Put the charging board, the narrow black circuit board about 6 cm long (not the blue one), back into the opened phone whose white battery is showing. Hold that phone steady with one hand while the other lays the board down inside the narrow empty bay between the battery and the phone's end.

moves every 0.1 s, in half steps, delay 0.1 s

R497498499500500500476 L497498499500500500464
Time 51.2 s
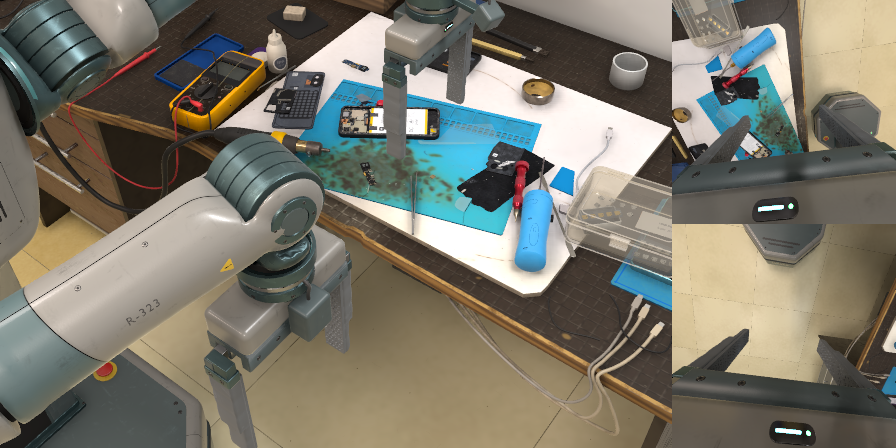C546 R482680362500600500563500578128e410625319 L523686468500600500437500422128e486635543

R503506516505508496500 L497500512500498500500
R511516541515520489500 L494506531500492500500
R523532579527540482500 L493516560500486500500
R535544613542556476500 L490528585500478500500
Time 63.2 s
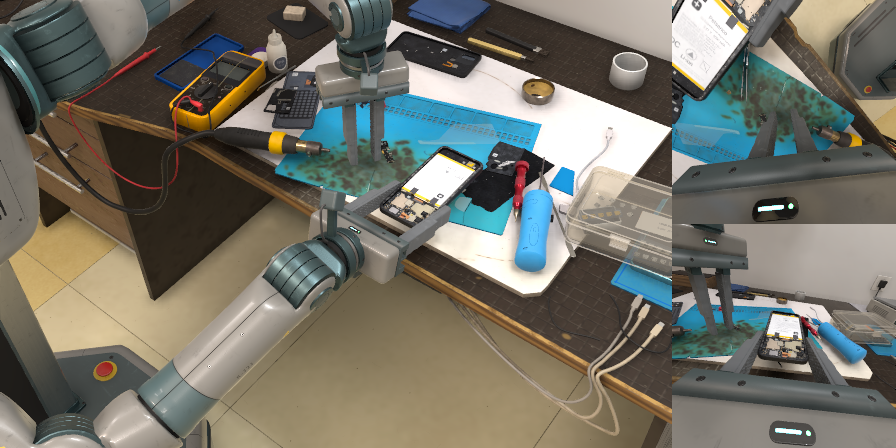C546 R522719466561526574577500436076e414718365 L502727499500600500403500476026e456667570

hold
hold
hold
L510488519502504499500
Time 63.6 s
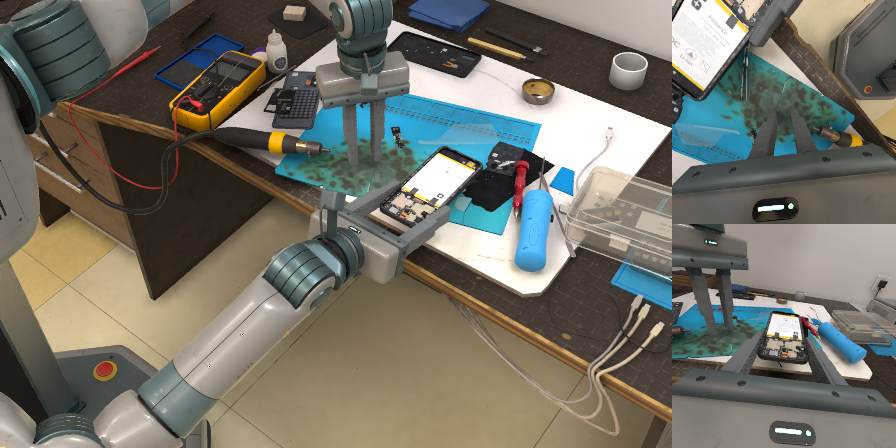C546 R522718466561526574577500436076e414718365 L503727499500600500403500476026e456667570

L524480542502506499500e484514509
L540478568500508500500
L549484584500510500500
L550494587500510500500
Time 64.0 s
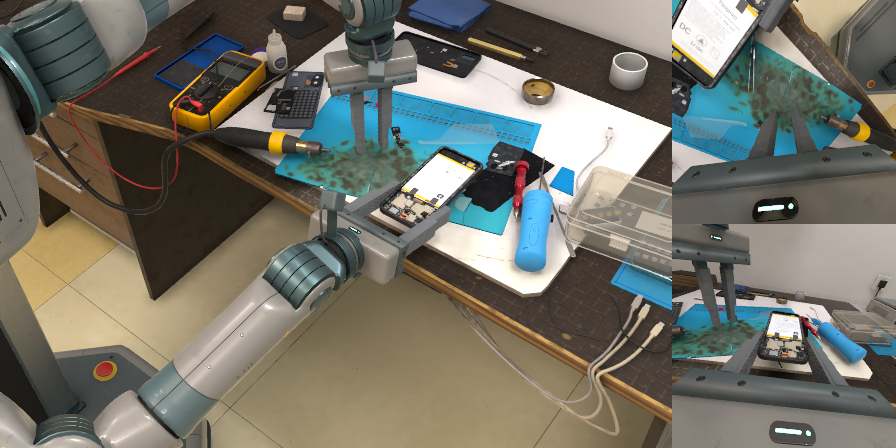C546 R522719466561526574577500436076e414719365 L507725506500600500402500479026e454668571

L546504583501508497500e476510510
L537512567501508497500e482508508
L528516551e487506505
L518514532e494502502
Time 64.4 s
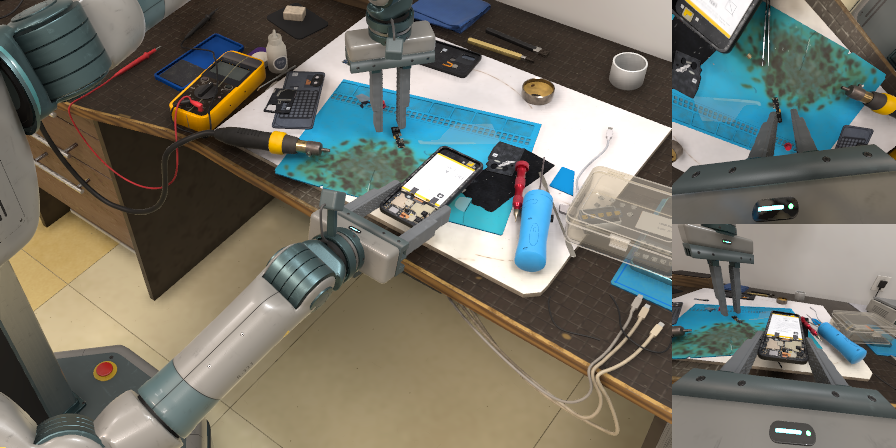C546 R522718466561526574577500436076e414719365 L514726518500600499401500484026e450670573

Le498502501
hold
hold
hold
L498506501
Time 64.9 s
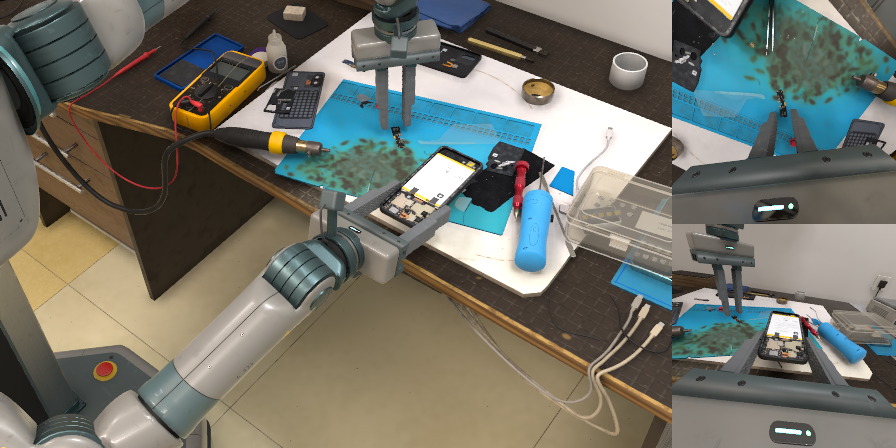C546 R522718466561526574577500436076e414719365 L516728521500600500401500485026e449670573

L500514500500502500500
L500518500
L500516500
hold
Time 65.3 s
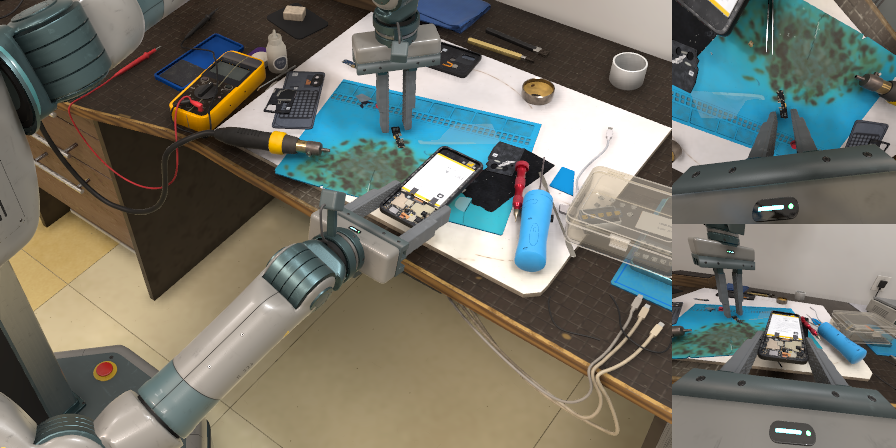C546 R522718466561526574577500436076e414719365 L516730521500600500401500485026e449670573

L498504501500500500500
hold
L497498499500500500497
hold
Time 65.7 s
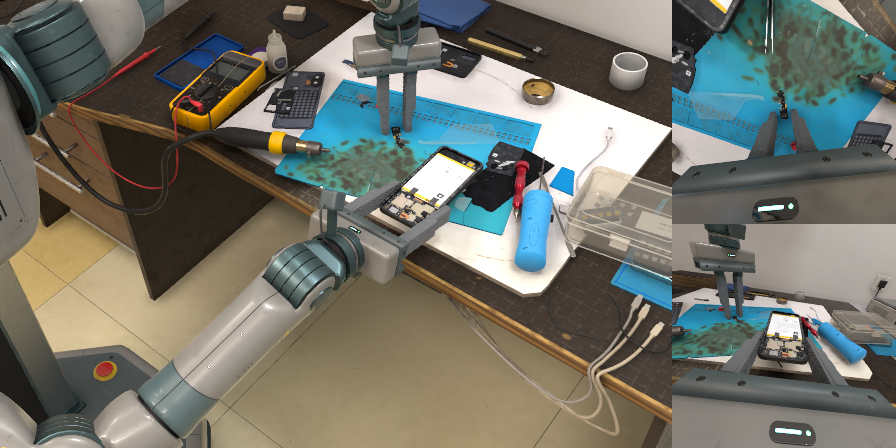C546 R522718466561526574577500436076e414719365 L516731521500600500401500486026e449670573

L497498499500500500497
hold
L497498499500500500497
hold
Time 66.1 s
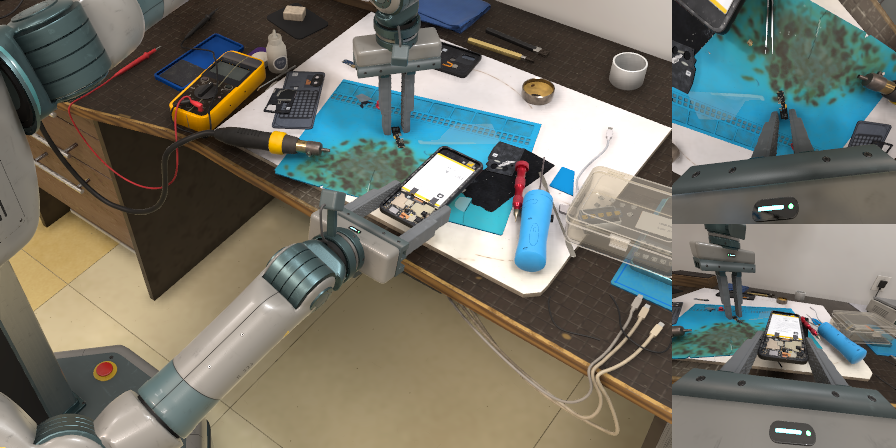C546 R522718466561526574577500436076e414719365 L516731521500600500401500486017e449670573

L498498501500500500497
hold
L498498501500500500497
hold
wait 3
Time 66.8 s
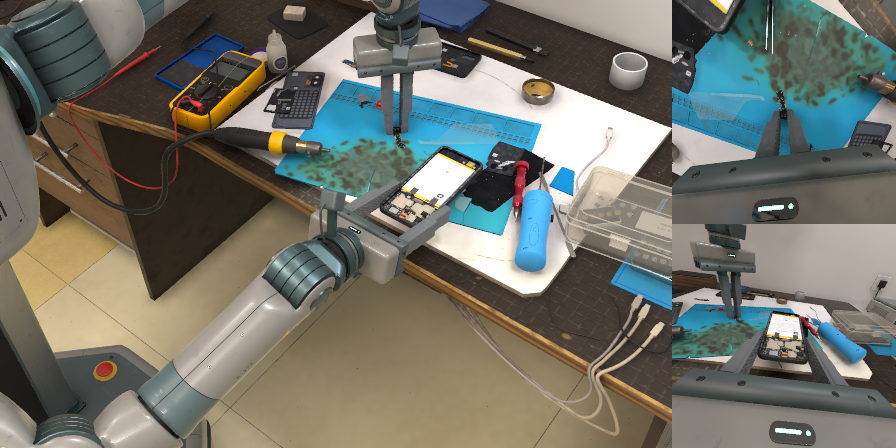C546 R522718466561526574577500436076e414719365 L516731521500600500401500486014e449670573

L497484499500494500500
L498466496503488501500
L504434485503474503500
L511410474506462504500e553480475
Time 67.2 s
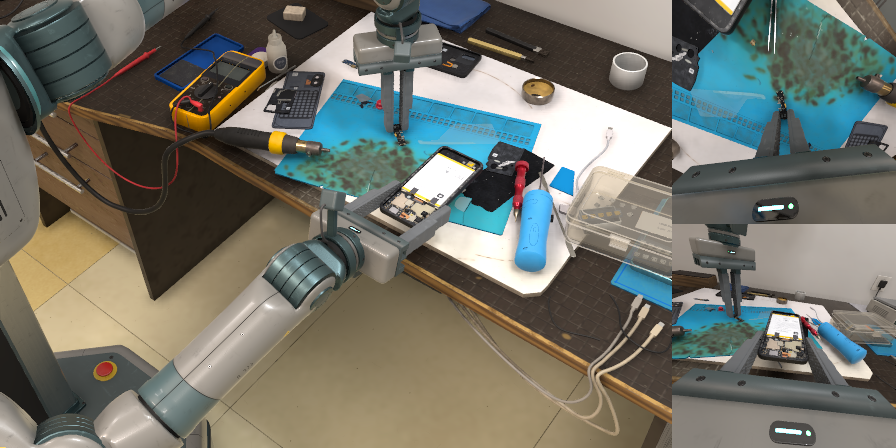C546 R522719466561526574577500436076e414719365 L516729521499600500402500482014e449670573

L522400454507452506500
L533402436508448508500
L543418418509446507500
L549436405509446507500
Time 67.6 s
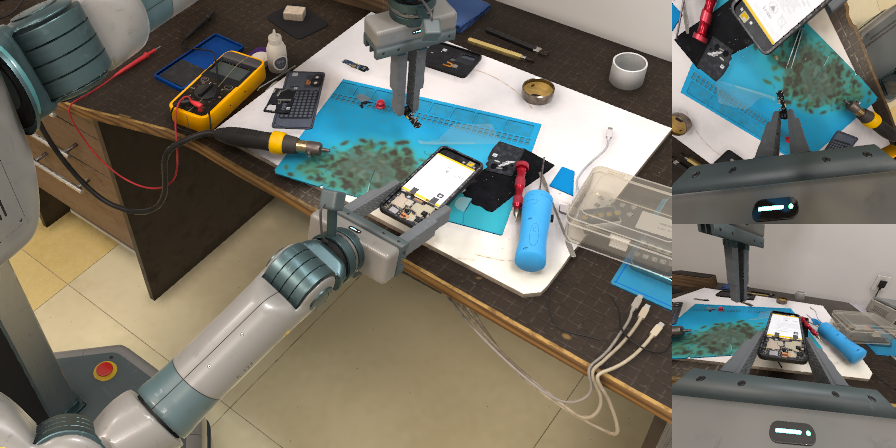C546 R522718466562526574577500436076e414719365 L520715514496600503409497459014e459665568

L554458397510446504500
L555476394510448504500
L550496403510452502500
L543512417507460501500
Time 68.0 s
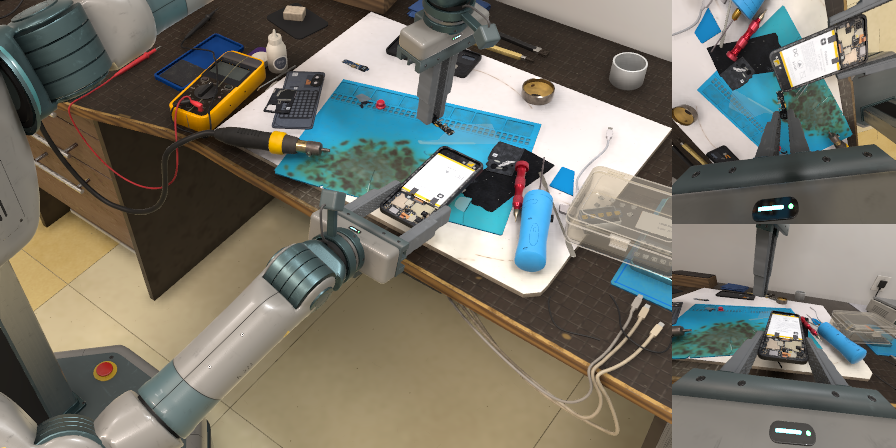C546 R522718466562526574577500436076e414719365 L529708498491599507424498434014e475656557

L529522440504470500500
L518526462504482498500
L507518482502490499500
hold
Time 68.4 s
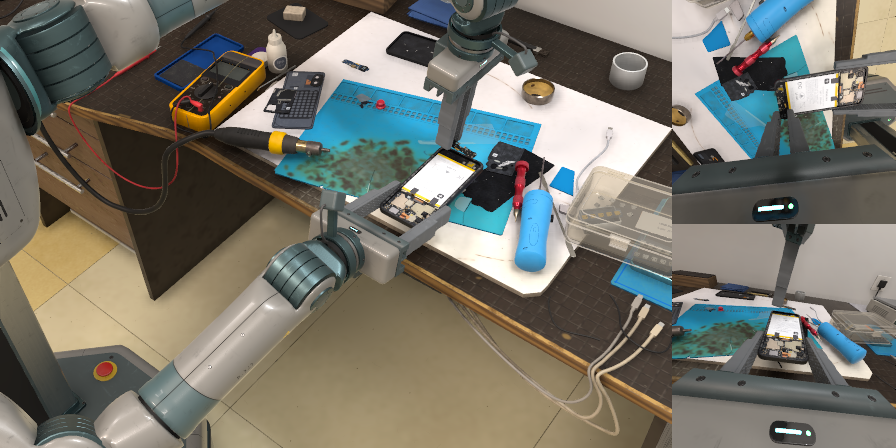C546 R522719466561526574577500436076e414719365 L534712489489599509436500423014e485651547

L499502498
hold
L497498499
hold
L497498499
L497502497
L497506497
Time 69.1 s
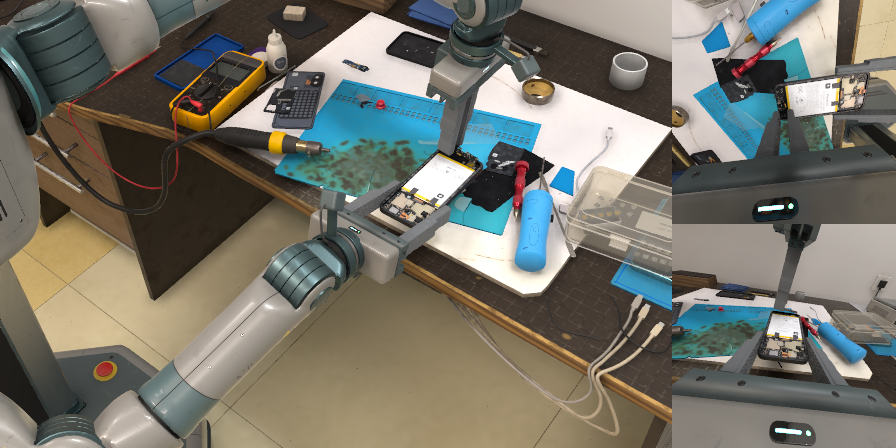C546 R522718466561526574577500436076e414719365 L534713488489599509437500422014e486651546

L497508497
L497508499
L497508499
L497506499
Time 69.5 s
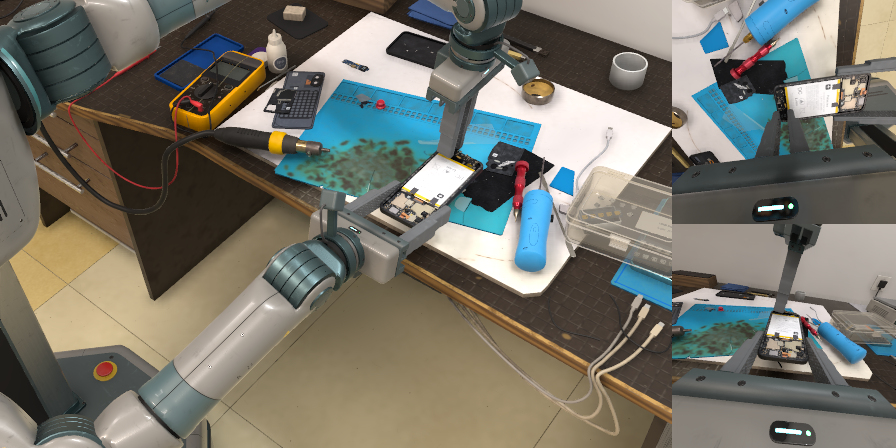C546 R522718466561526574577500436076e414719365 L534714488489599509437500422014e486652546

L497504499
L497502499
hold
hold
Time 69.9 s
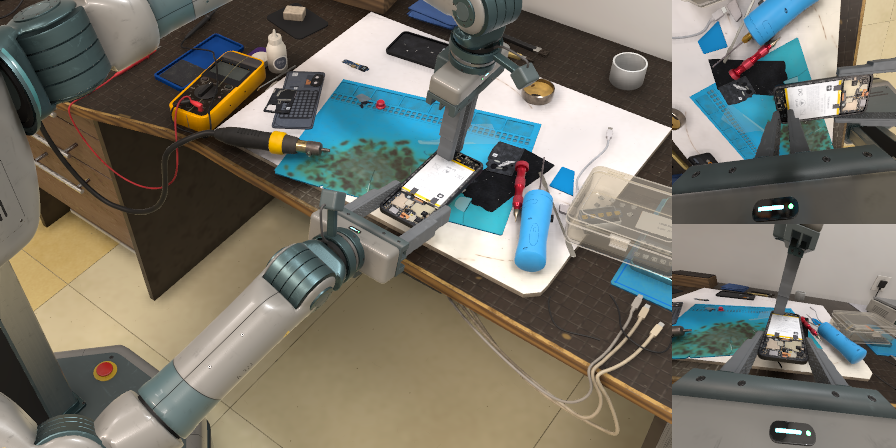C546 R522718466561526574577500436076e414719365 L534715488489599509437500422014e486652546

hold
L496498502500500500507
hold
hold
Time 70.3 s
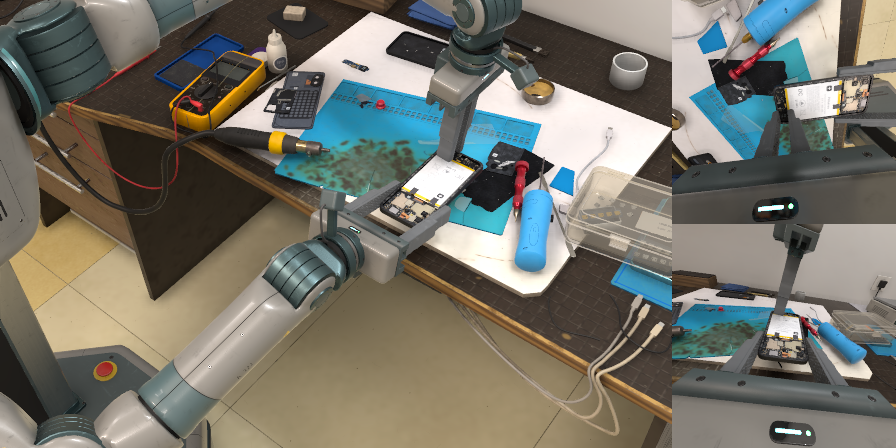C546 R522718466561526574577500436076e414719365 L534716488489599509437500423021e486652546

L497496499
hold
L497488499
L497482499500498500540
L497476497501480497540
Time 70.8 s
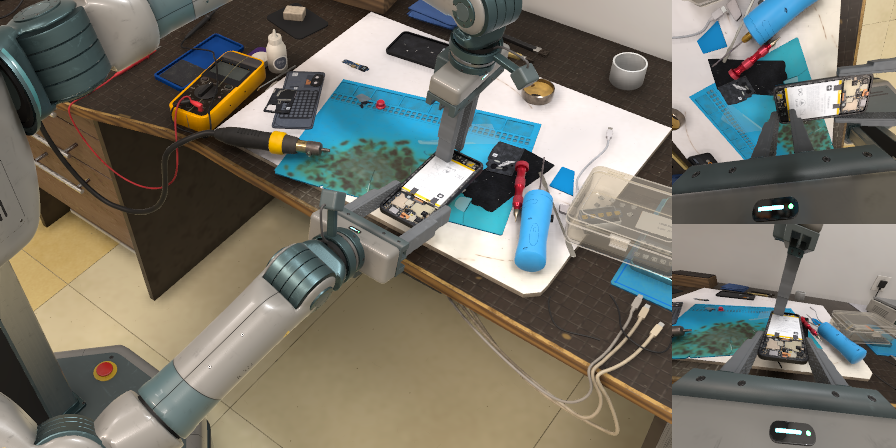C546 R522718466561526574577500436076e414719365 L534715488489599509437500422021e486652546

L496474495501458493540
L495474489502434490536
L492476482503418488500
L490480476503408488500e499494498
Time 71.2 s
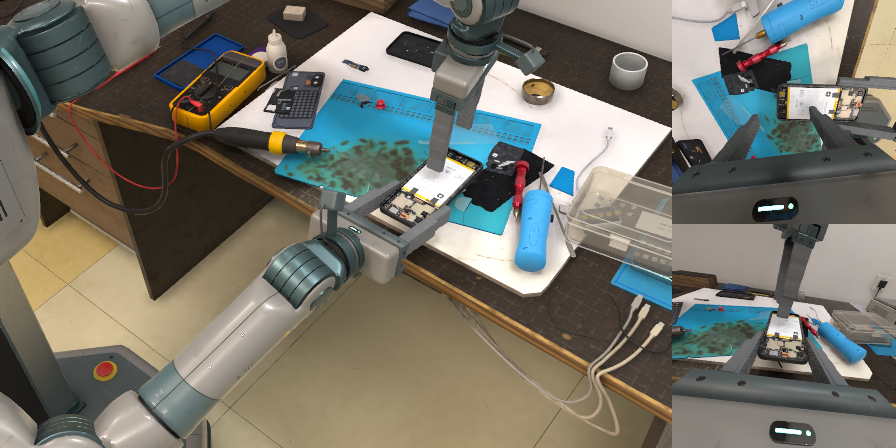C546 R522718466561526574577500436076e414719365 L534712487491599507456502410093e485651547

L486486471502404488500e499490498
L487490469502402488500
L486494467499400487500
L484498468500400489500
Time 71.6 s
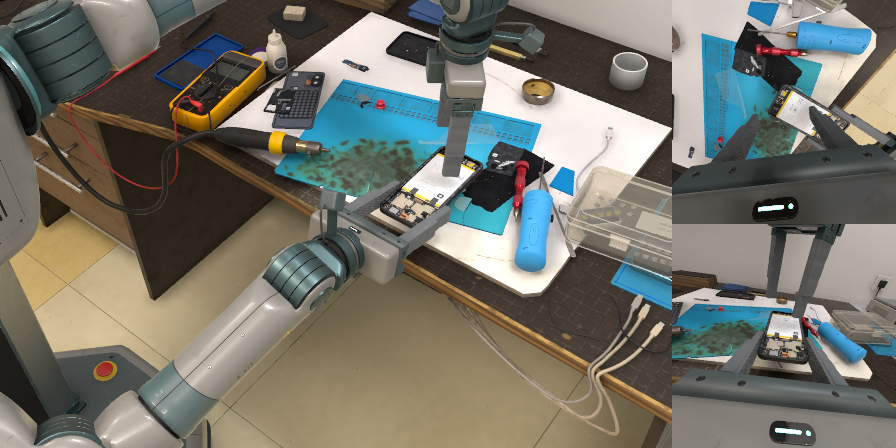C546 R522719466561526574577500436076e414719365 L533710483494600505505505400093e485650547

L484502468498402490500
L485506470496404491500
L487508471496410491500
L491510478497426493500
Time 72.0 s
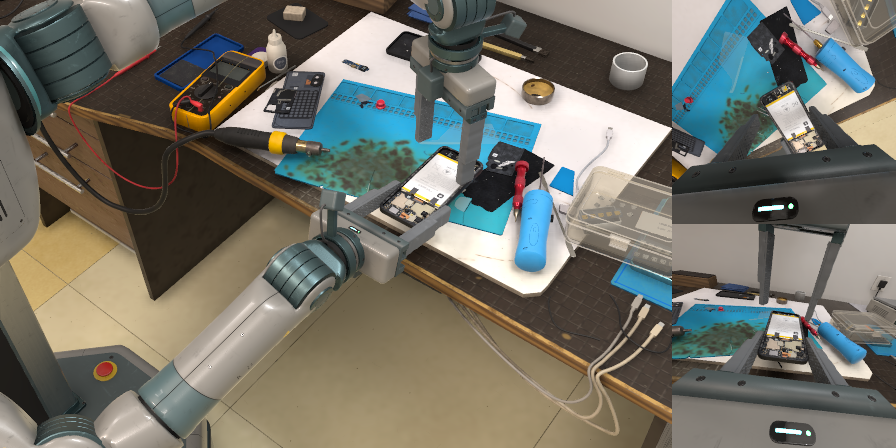C546 R522718466561526574577500436076e414719365 L531711478498600502555503416093e485651547

L491510484497446497500
L493508490497468499500
hold
hold
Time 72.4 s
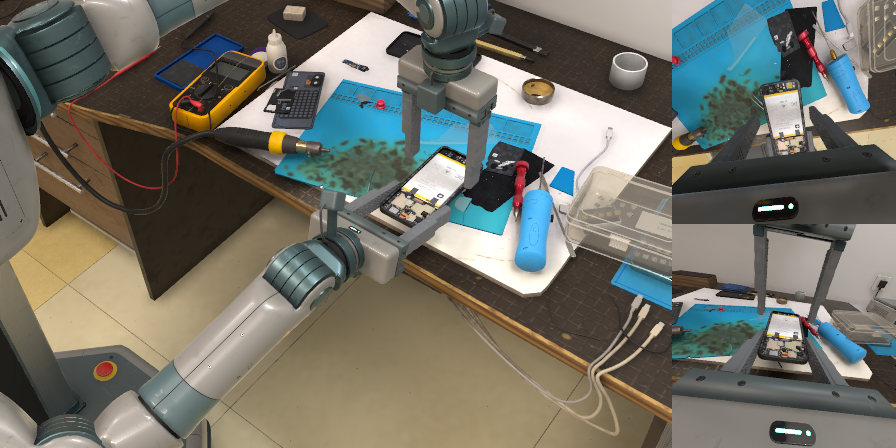C546 R522718466561526574577500436076e414719365 L530712475500600500576500436093e485651547

hold
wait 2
L498504501
L498514501
L498520501
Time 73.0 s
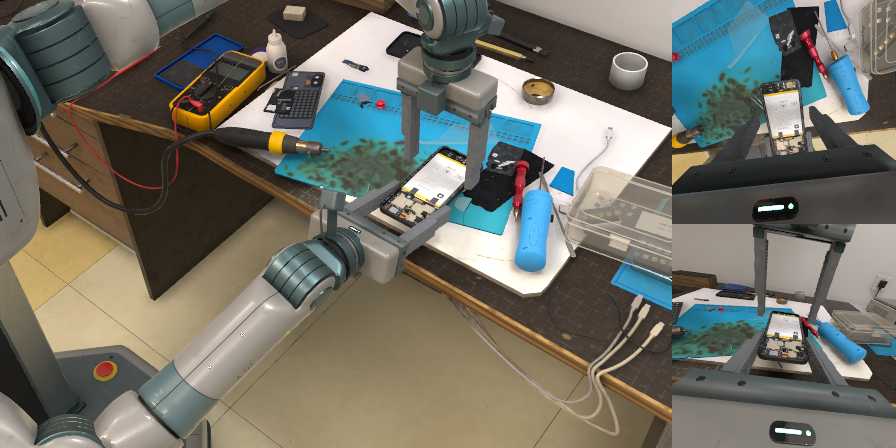C546 R522718466561526574577500436076e414719365 L530713475500600500577500437093e485651547

L498522501
L498518501
L498514501
hold
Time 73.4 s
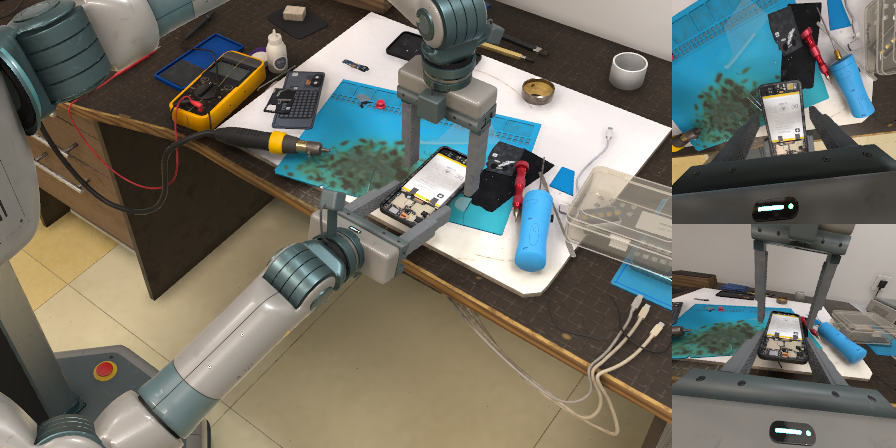C546 R522718466561526574577500436076e414719365 L530717475500600500577500437093e485652547

hold
hold
L497498499499500498494
hold
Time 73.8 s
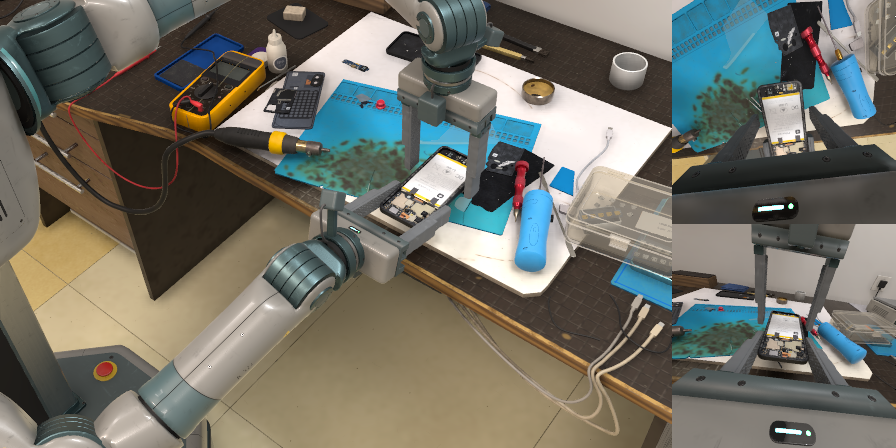C546 R522718466561526574577500436076e414719365 L530717475500600500577500436090e485652547

L496498500500500500494
hold
L498496501500500500494
L498496501
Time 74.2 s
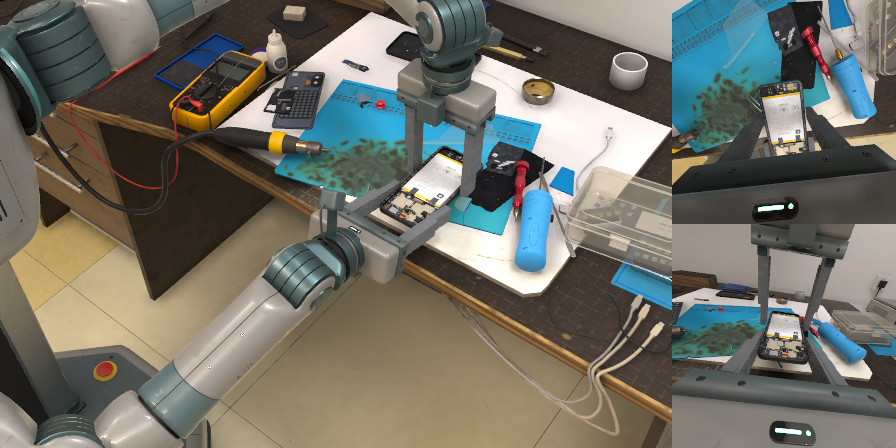C546 R522718466561526574577500436076e414719365 L530718475500600500577500437076e485652548

L498496501500500500494
hold
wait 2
R497496499499500498528
hold
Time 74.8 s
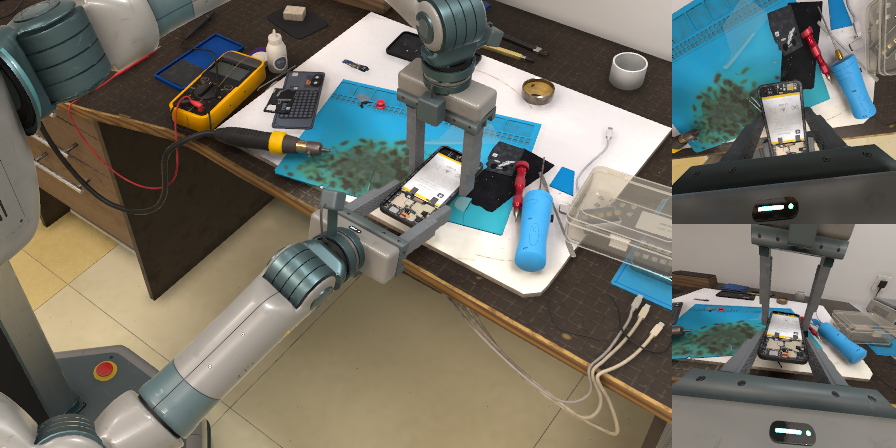C546 R522718466561526574577500436076e414719365 L530717476500600500577500437076e485652548

hold
R496498500
R490496491
R477490477
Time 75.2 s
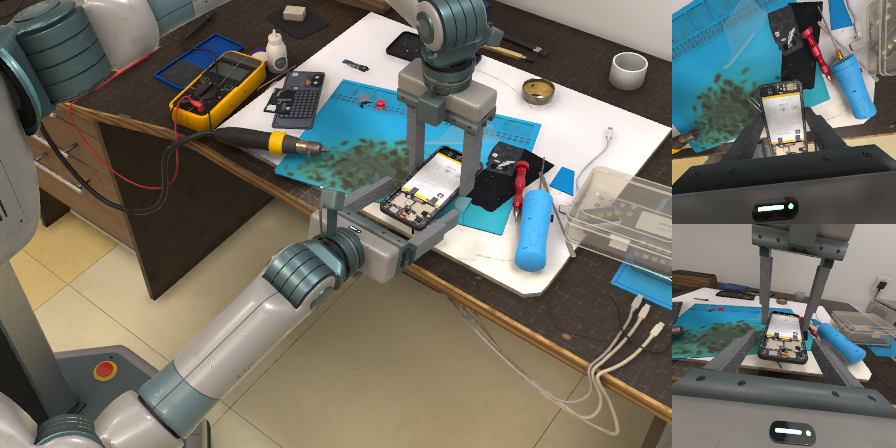C546 R522718466562526574577499436104e414719365 L530718476500600500577500437076e485652548

R462482457e473524468 L501496508499504498500
R450478443e461538464 L508494525500514500500
R442474436e453544466 L512492554502528499500
R442474436e451546473 L509486587500544500500
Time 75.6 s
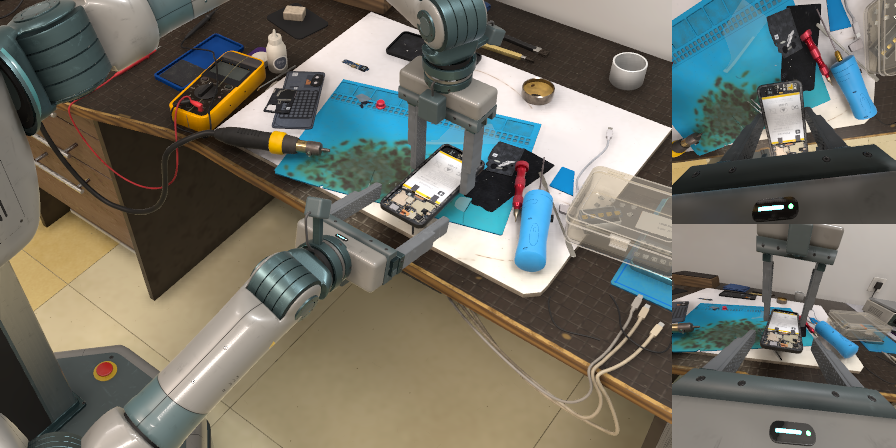C546 R517716460562526574577499436104e411722361 L531717477500600500575500434076e484652548

R449476441e458538477 L497484614500556500500
R458480453 L481484630500564500500
R471486467 L468486633502568499500
R481490482 L459492633502570499500e410546569
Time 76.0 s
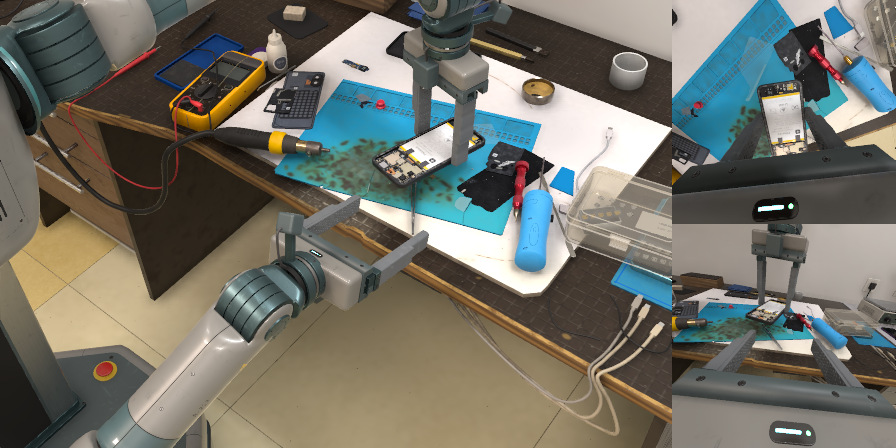C546 R510713451562526574577499436104e404728357 L531716494500600499553499415076e476656556

L450506628502570499500e407552563
L446522623502570499500e405554558
L450540608503566501500e409548552
L457554583501558502500
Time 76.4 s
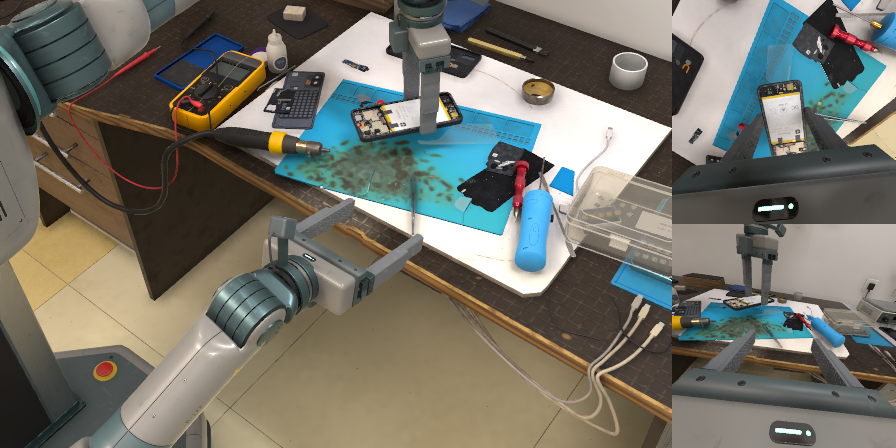C546 R508712449562526574577499436104e402729355 L524717514501600500518500402076e461664567

R497498499 L470560556501546502500
L481558532500532500500
L487546516502520499500
L492532508
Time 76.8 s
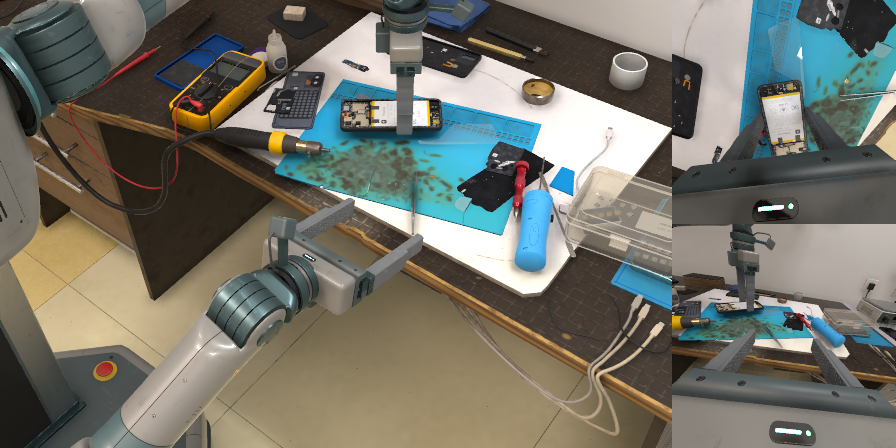C546 R508712449562526574577499436104e403730355 L519727523500600500494500400076e451668572

L494518502
L498510501500502500500
L497506499
hold
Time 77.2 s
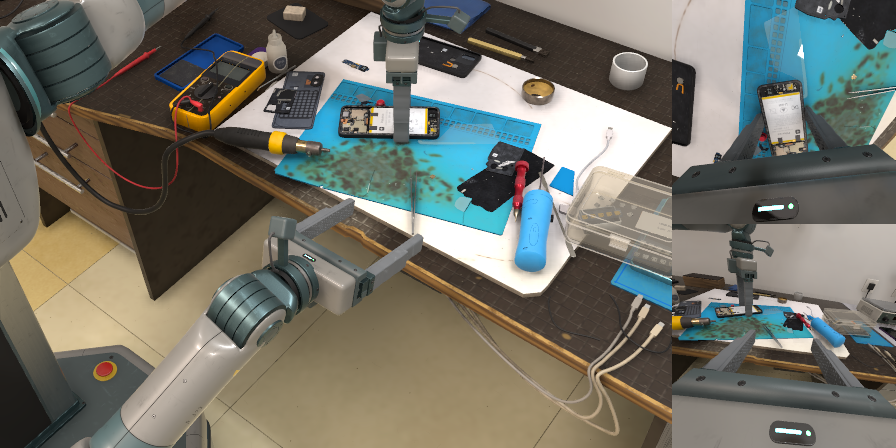C546 R508712449562526574577499436104e403730355 L519730524500600501490501400076e450668573

hold
hold
L498500501500500500516
hold
hold
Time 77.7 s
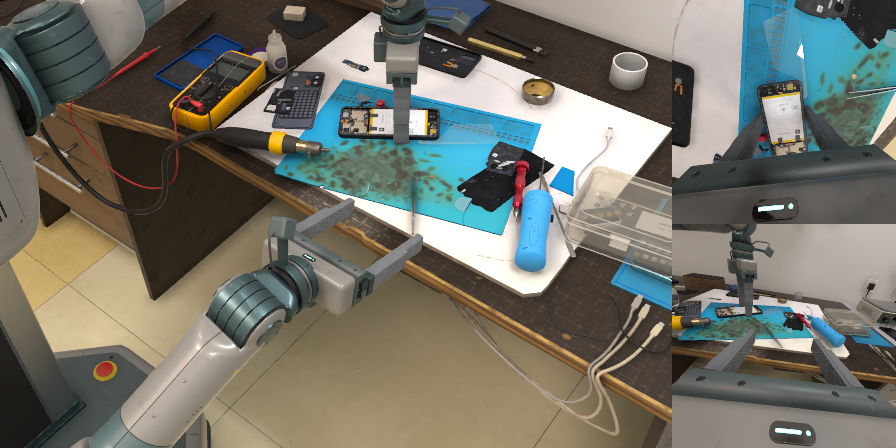C546 R508712449562526574577499436104e403730355 L519731524500600500490500400092e450668573

hold
L497488499
L497474499
L497450499e507506495
L497424499
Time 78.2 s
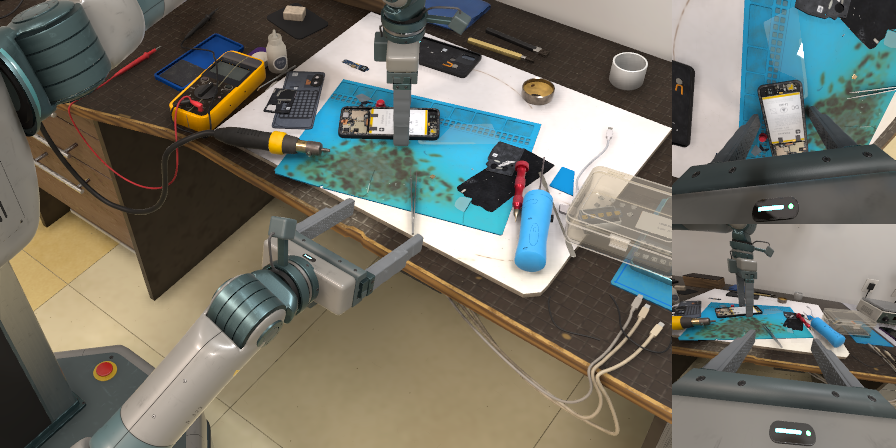C546 R508712449562526574577499436104e403730355 L519730524500600500490500400092e450668573

L497410499
L497412499e514478496
L496432500e512478497
Le508480499
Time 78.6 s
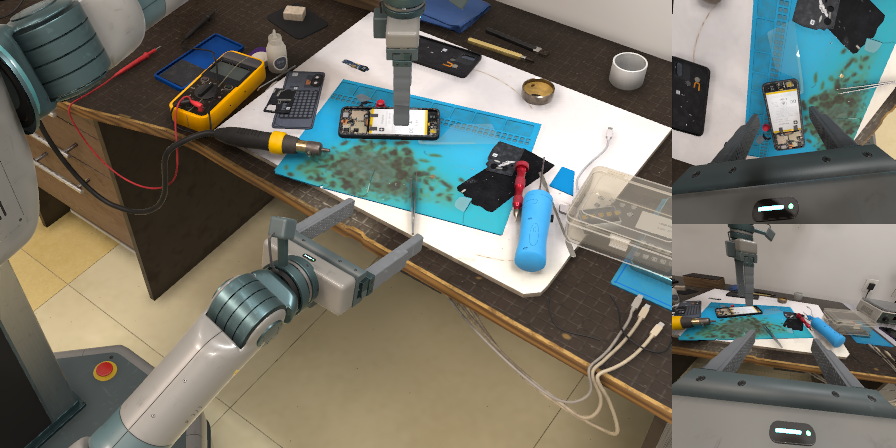C546 R508712449562526574577499436104e402729355 L519718524500600500490500400092e451668572

L498480501
hold
hold
L497496499
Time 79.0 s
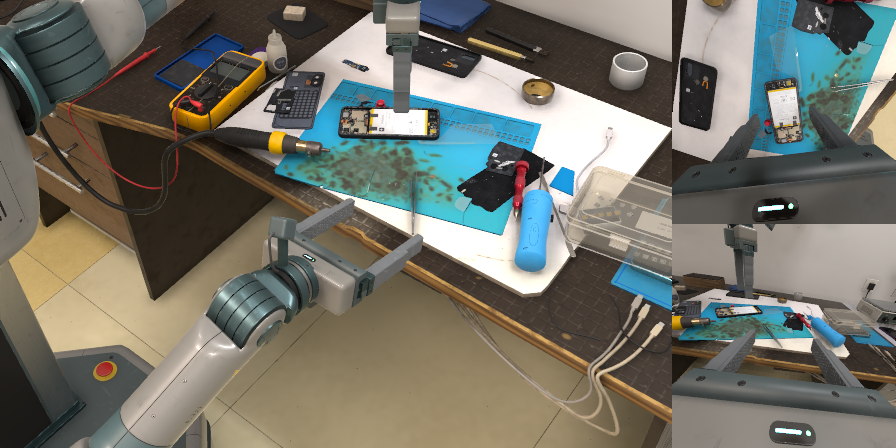C546 R508712449562526574577499436104e402729355 L519713524500600500490500400092e452666572

hold
hold
hold
hold
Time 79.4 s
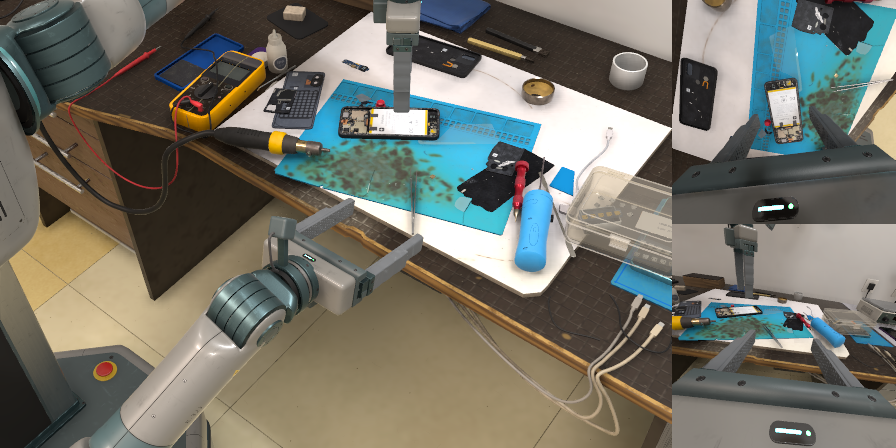C546 R508712449562526574577499436104e402729355 L519713524500600500490500400092e452665572

hold
hold
hold
hold
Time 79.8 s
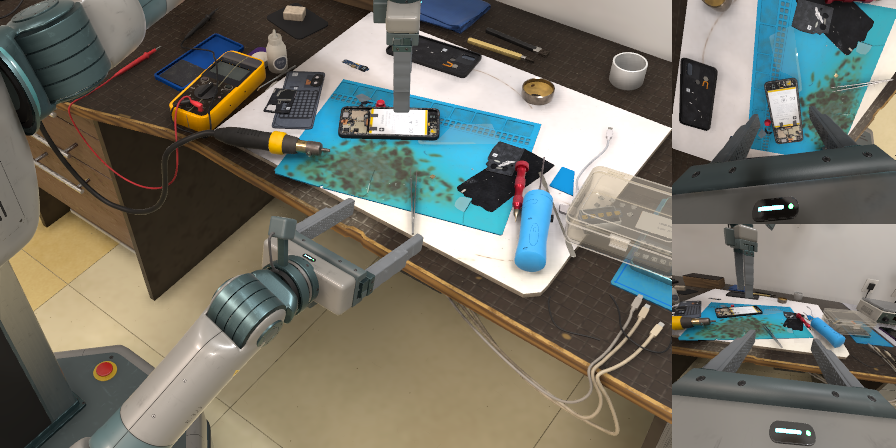C546 R508712449562526574577499436104e402729355 L519713524500600500490500400092e452665572

done
